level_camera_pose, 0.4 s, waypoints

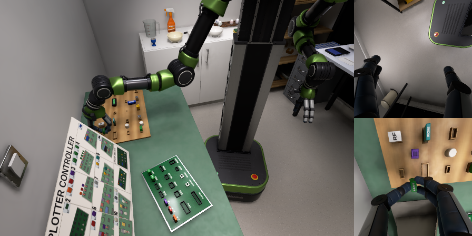R -374 671 642, 4 100 1, 97 -4 24, 5, tips 0 -10 144, 12 11 146, -12 12 146. L 588 701 736, -5 93 -36, 12 37 92, 126, tips 0 75 145, 12 -74 147, -12 -74 147. Base. Camera 1594, -3 69 72, 100 4 0
R406668410504600501597496524005t500500500i500500500m500500500 L647675434495593464512537592126t500500500i500500500m500500500 B500500500

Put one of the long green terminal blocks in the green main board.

R444661394505600502594494533000t500530480i500472485m500474486
